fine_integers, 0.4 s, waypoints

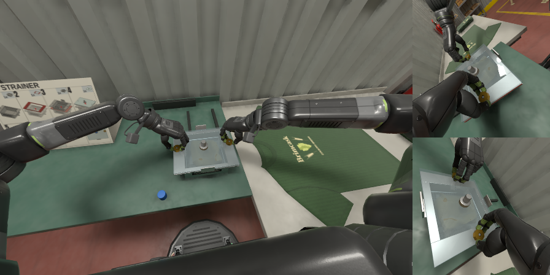R 408 -165 105, 0 2 -100, 75 66 1, 19, tips 10 30 123, 25 63 125, 6 64 125, -10 43 56, -22 42 51. L 411 53 105, -1 1 -100, 5 100 1, 20, tips 21 -29 124, 24 -65 125, 6 -63 124, -10 -41 57, -22 -42 52. Base. Head -9 49. Camera 79 -13 554, 63 -10 -77, -16 -99 0
40844,-16459,10529,-12924,-28582,-250,1892,1039,2975,12294,2460,6309,12457,563,6427,12470,-1013,4266,5612,-2181,4160,5090,41099,5273,10524,-814,-31331,-132,1966,2112,-2914,12390,2430,-6462,12498,595,-6300,12418,-977,-4135,5703,-2163,-4172,5192,0,0,0,-1573,8637

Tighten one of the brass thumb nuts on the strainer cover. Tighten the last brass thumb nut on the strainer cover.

40815,-16457,10535,-13151,-28477,-244,387,3019,6342,10695,2063,4406,11682,507,4626,11663,-1049,4215,5584,-2124,4112,5128,40972,5230,10621,-4228,-31078,-143,465,1595,-6401,10797,2157,-4692,11865,540,-5003,11832,-1064,-4205,5651,-2153,-4236,5051,-2,-5,0,-1580,8634
